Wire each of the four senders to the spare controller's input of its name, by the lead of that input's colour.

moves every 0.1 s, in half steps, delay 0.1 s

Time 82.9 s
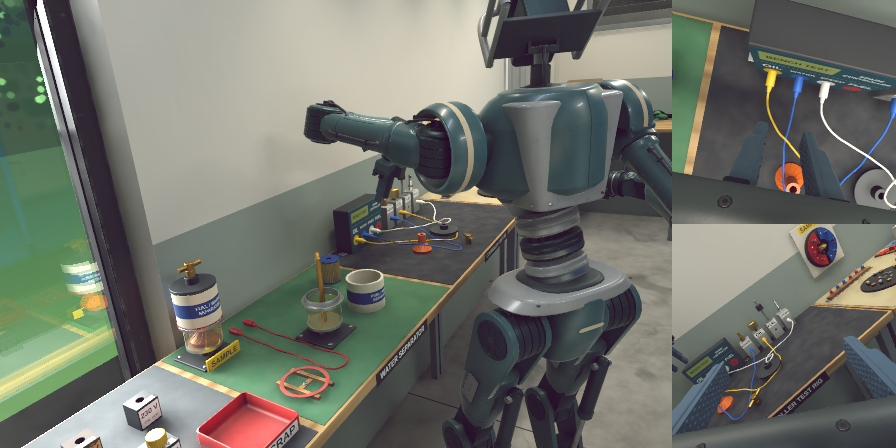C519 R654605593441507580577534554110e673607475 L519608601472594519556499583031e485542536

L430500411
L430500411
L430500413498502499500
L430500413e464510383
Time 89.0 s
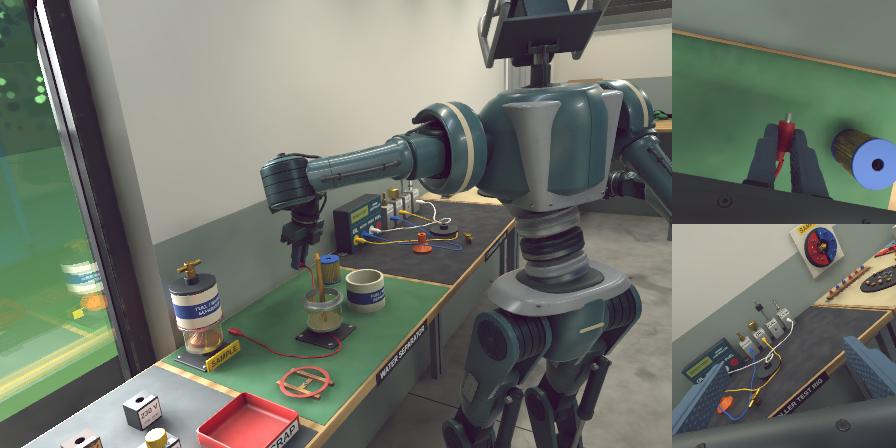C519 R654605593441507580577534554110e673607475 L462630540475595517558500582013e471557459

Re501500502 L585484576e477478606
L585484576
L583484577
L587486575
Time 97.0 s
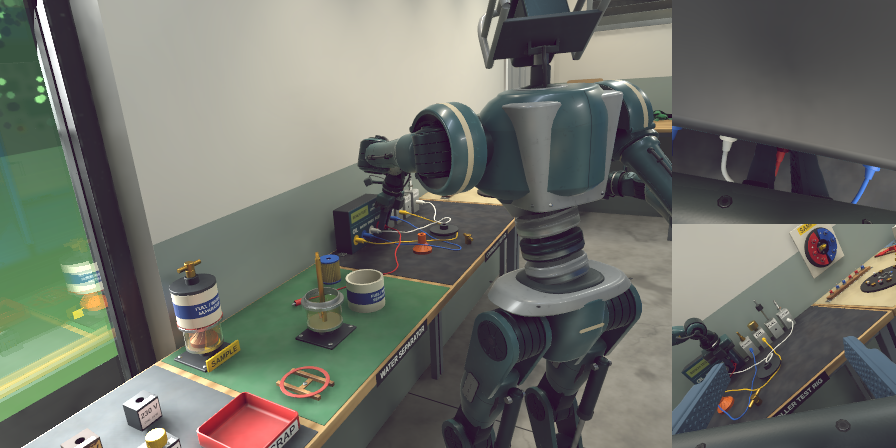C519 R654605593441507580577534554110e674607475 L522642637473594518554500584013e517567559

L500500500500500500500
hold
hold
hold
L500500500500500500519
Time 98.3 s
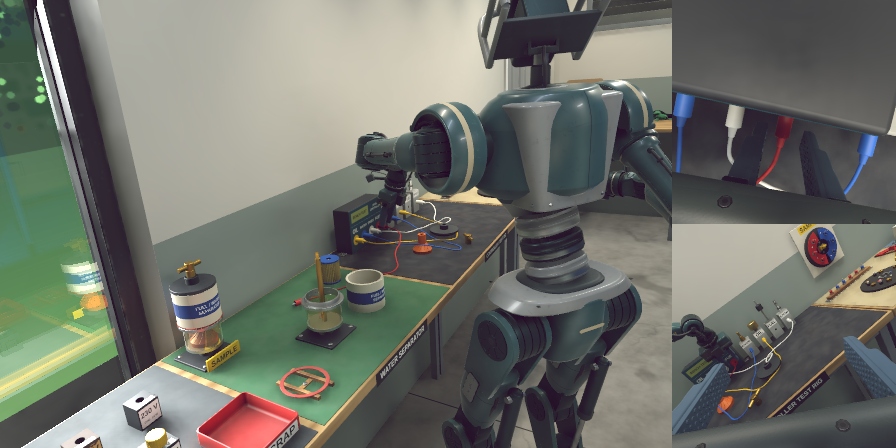C519 R654605593441507580577534554110e674607475 L525637636473595517554500584032e516565559

L530434481
L526446480
L520462484
L514476490
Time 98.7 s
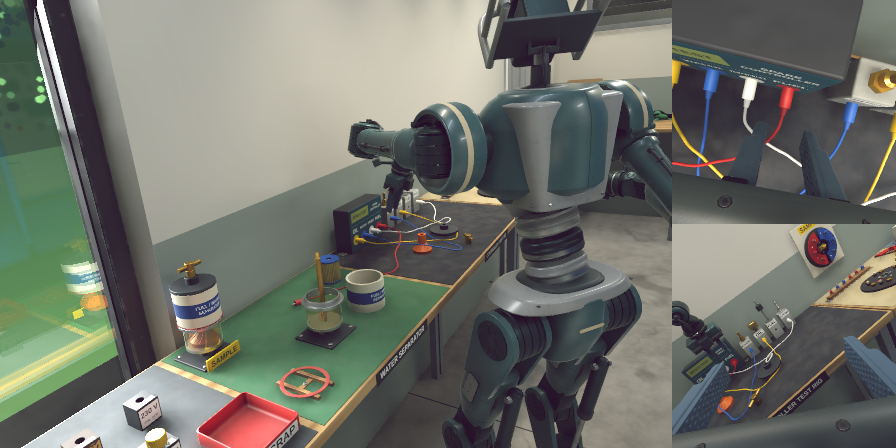C519 R654605593441507580577534554110e674607475 L531625632473595517554500584032e512557558

L509490495
hold
hold
hold
L500500500 B501499500
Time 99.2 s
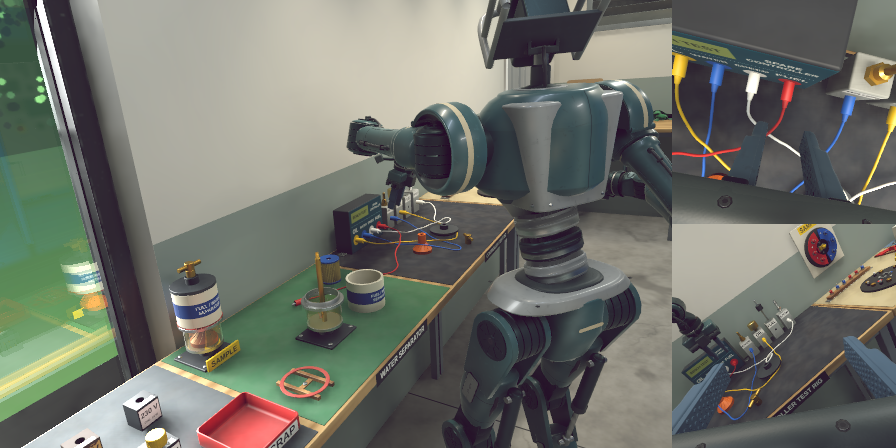C519 R654605593441507580577534554110e674607475 L532623631473595517554500584032e512555557

B503496500
B506491500
B510486500
B514480499
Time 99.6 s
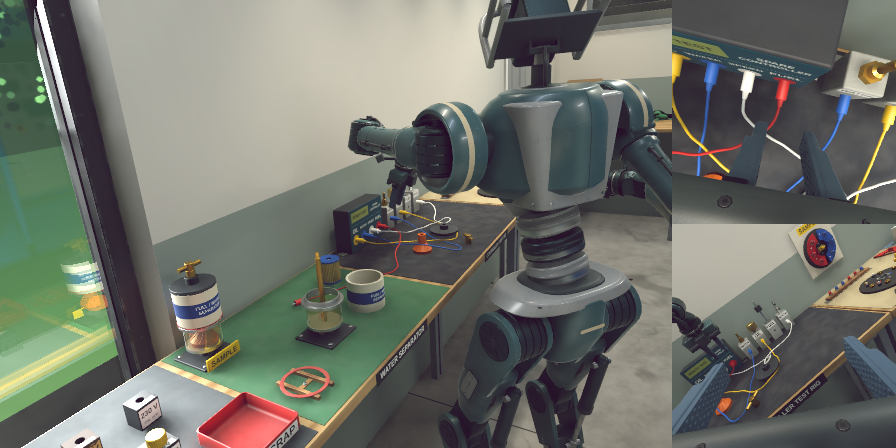C519 R655605595441507580577534554110e675607477 L534623633473595517554500584032e513555559

B518476499
B520471499
B523468500
B524465500
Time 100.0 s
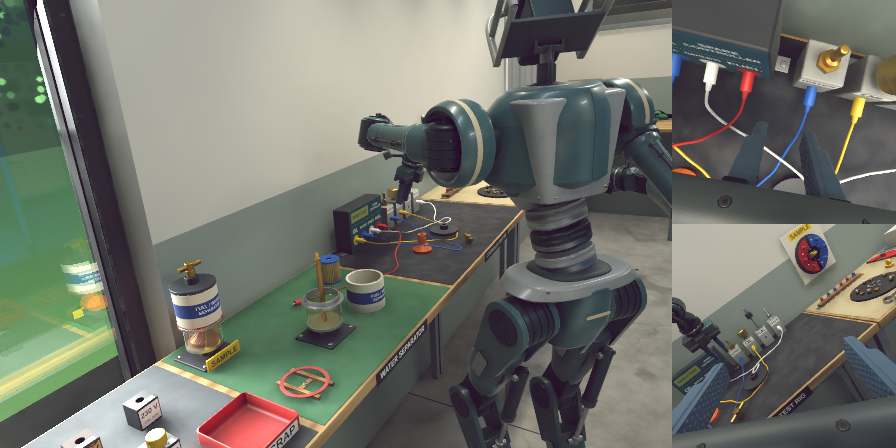C519 R663605606441507581577534554110e681607487 L541623644474595517554500584032e519555569

B526464499
B527462499
L500500500 B527462499
B527462499
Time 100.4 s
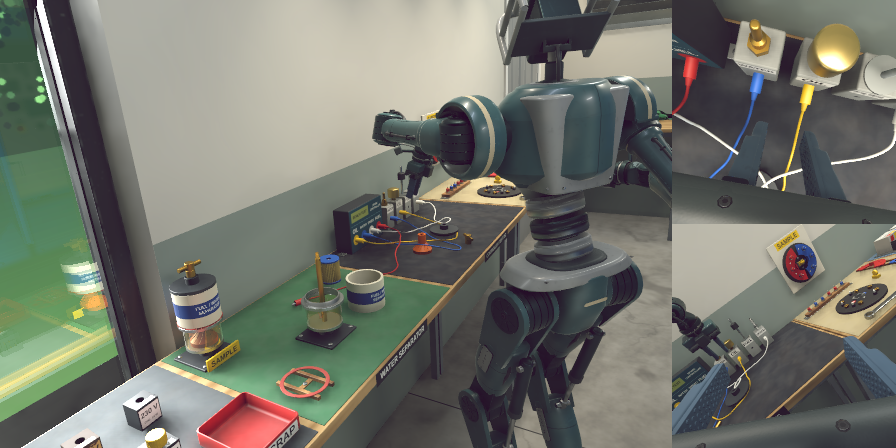C519 R673605622441507581578534553110e691607502 L552623660473595517554500584032e530555585

B526463499
B525465499
B523468500
B521471500
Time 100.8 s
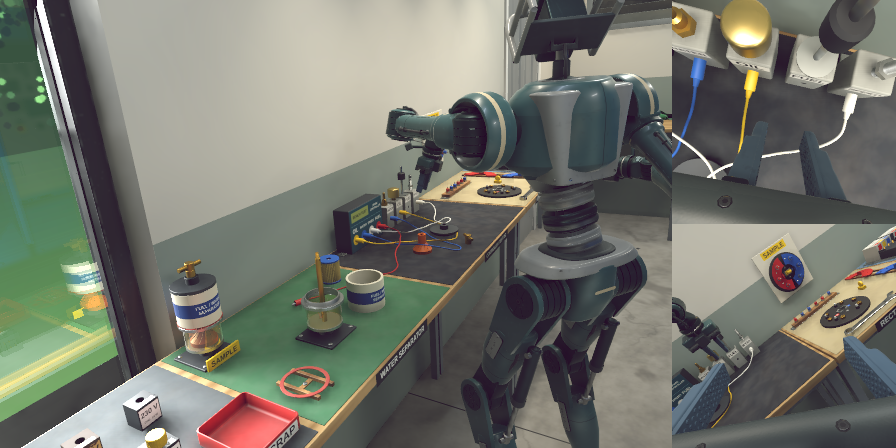C519 R684605637441507581578534553110e702607517 L563623676473595517555500584032e540555600

B518475499
B514480499
B510485500
B507490500
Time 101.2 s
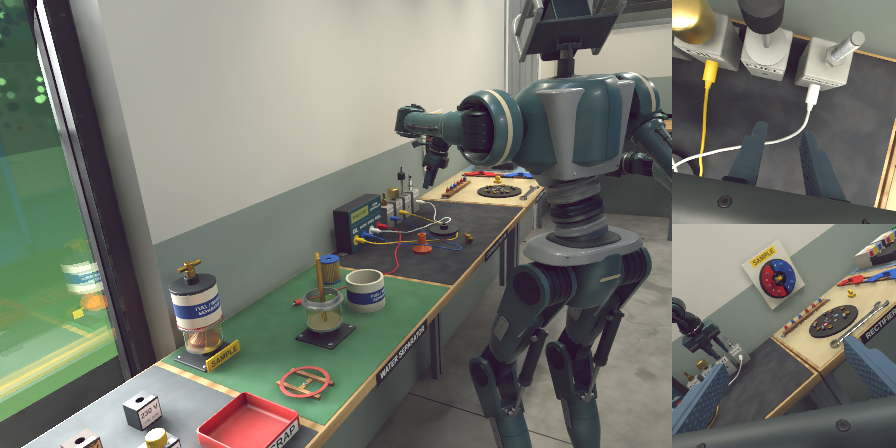C519 R691605647442507581578534553110e709607528 L570623686473595517555500584032e548555612

B504495500
hold
hold
hold
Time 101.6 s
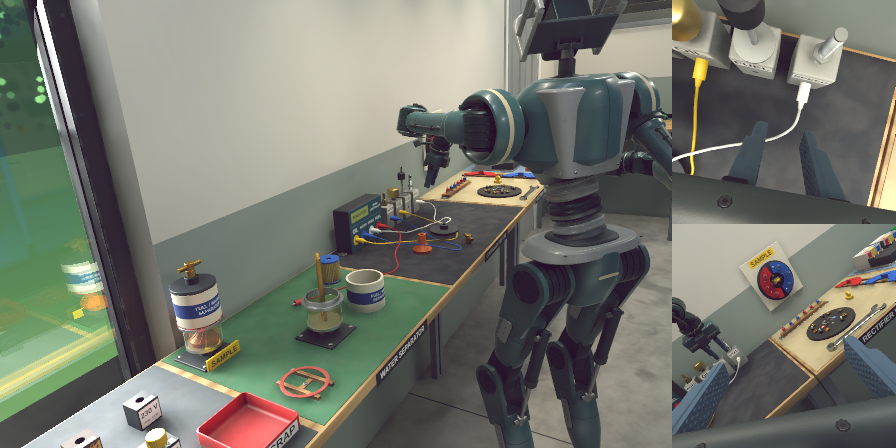C519 R692605649441507581578534553110e711607531 L571623688473595517555500584032e550555614

hold
hold
L496482493500498500500
L489468482500494500500
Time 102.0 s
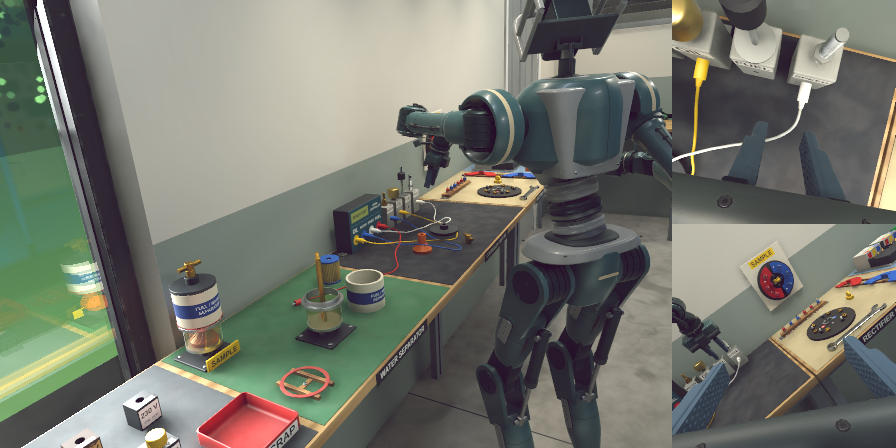C519 R692605649442507581578534553110e711607531 L571623687473595517555500584032e550555614

L473468462500488500500
L456484439500484500500
L445496420500482500500
L440504409500482500500
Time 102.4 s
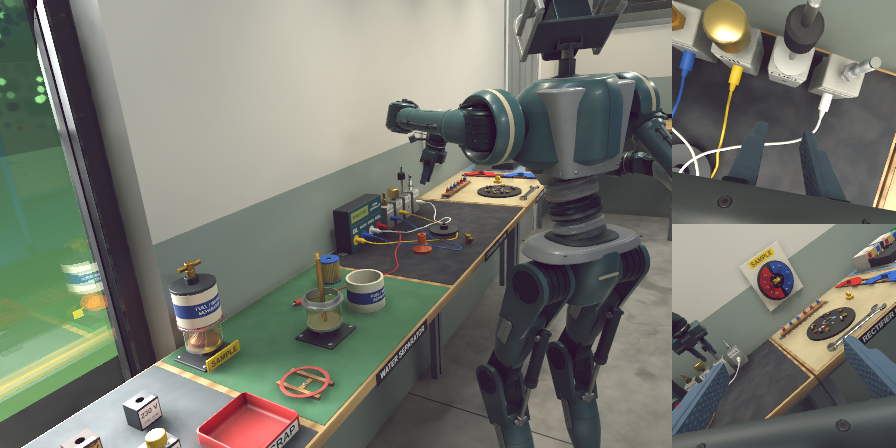C519 R692605649442507581578534553110e711607531 L565617678472595515547500588032e541551610

L437506407498480501500
L437506407498480501500
L437508406498480501500
L437508406500480500500
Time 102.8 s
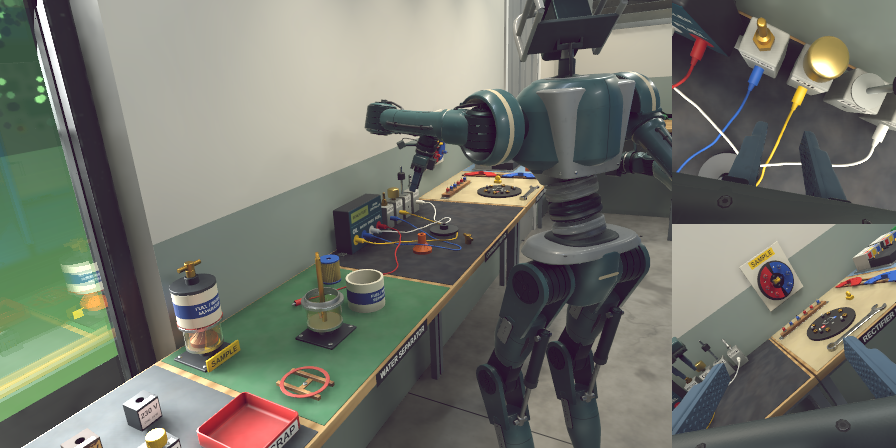C519 R692605649442507581578534553110e711607531 L552619659470595511535500594032e525549597

L437508406501480502500
L437508406499482502500
L437508407498482501500
L437506407498480501500
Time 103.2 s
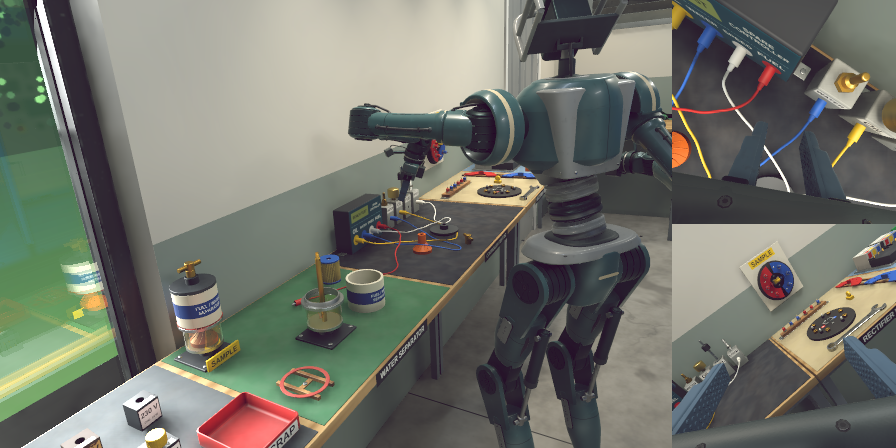C519 R692605649441507581578534553110e711607531 L539620639468594507522500598032e513549580

L437506407500480500500e465502402
L437508407500480500500e472502400
L437508407498480501500
L437508407498480501500
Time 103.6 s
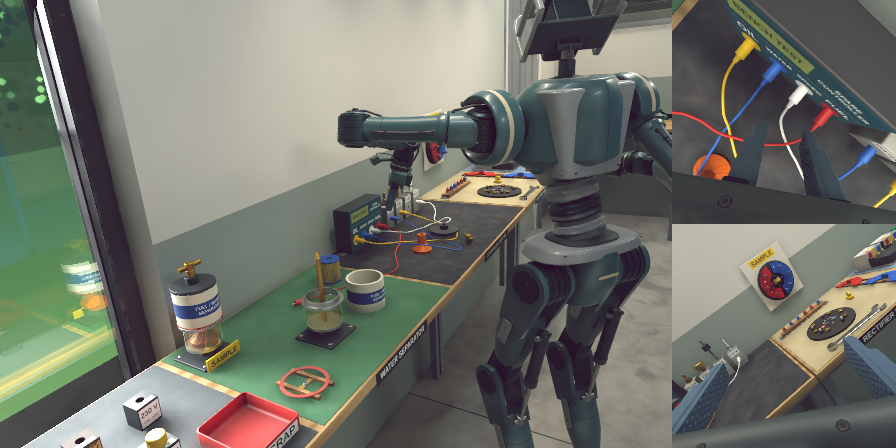C519 R692605649441507581578534553110e711608531 L526622619468595503507500600032e505550560

L437506407500482500500
L437506406501482502500
L439506407499480502500
L439508407498480501500
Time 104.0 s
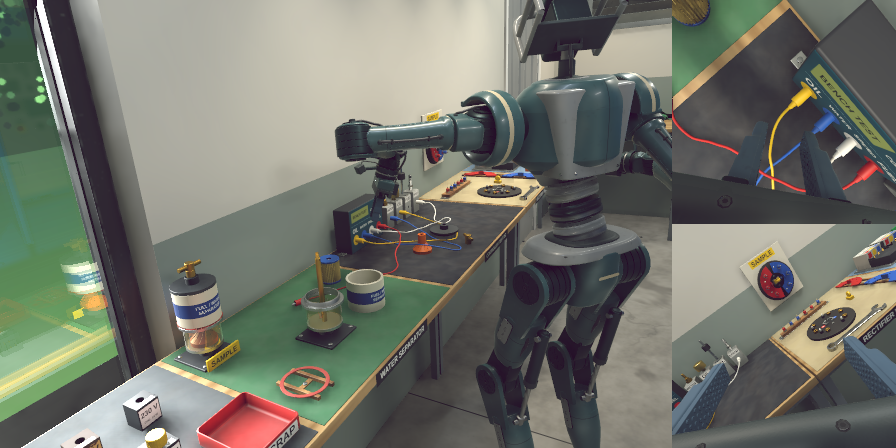C519 R692605649441507581578534553110e711608531 L514623602467595499496499600032e504554536

L438508409498480501500
L435506408501480502500
L437506407501480502500
L437508407498482501500
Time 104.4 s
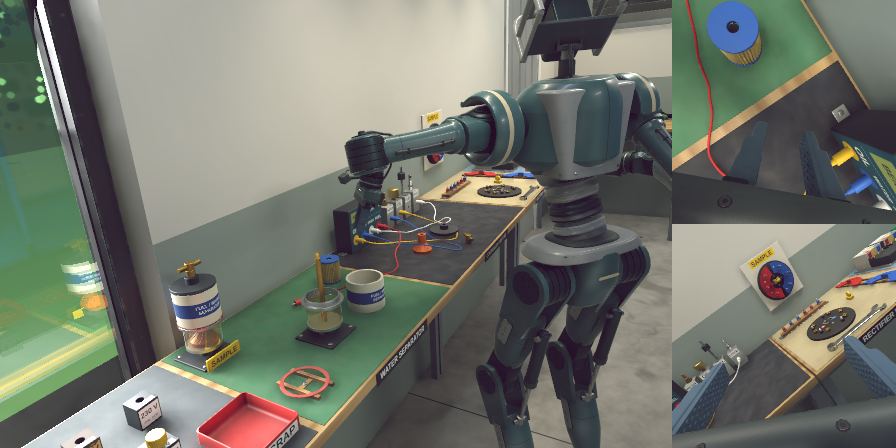C519 R692605649442507581578534553110e711608531 L501625583467594494481500598032e510558513

L438508409498482501500
L437508407498480501500e547512431
L437506407501480502500e548518441
L438506409501480502500e544510448
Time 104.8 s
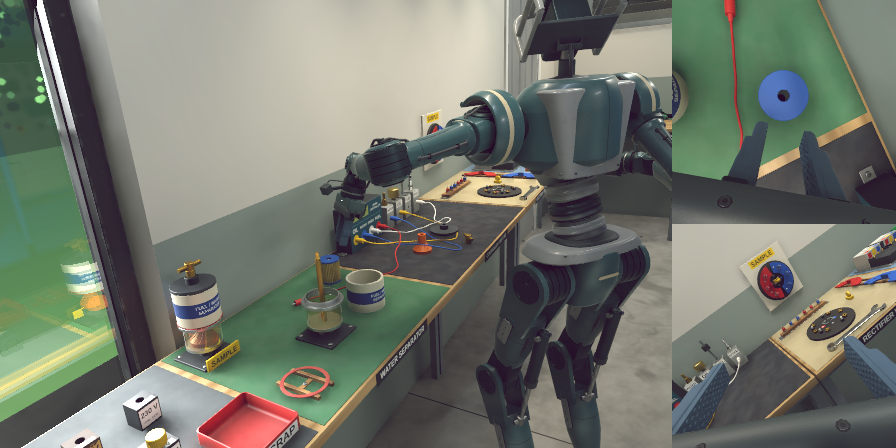C519 R692605649442507581578534553110e711608531 L487626560469594488466500594032e519561497

L438510409498482501500e537510461
L438512411498482501500
L440524417500482500500
L442536425501484502500
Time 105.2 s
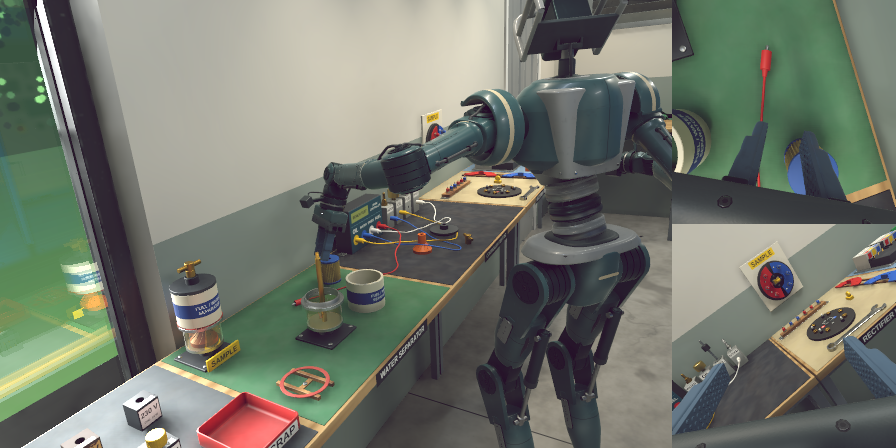C519 R692605649442507581578534553110e711607531 L474629542470594484454500589032e528563488

L450546439499488502500e502506499
L461550455498490501500e495508505
L472542473500492500500e492506508
L483530482e495506505
